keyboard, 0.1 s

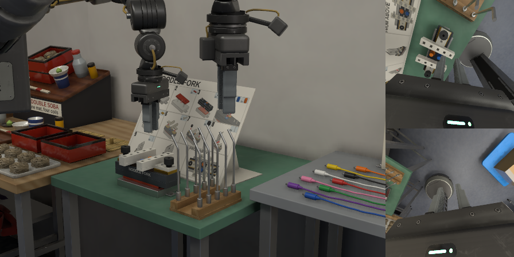R 57 198 967, -1 100 0, 17 0 -99, 28. L -109 357 1457, 0 100 0, -47 0 -88, 20. Base. Camera 549, 0 24 97, 100 0 0

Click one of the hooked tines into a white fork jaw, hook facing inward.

L> d10 r7 s15 e2
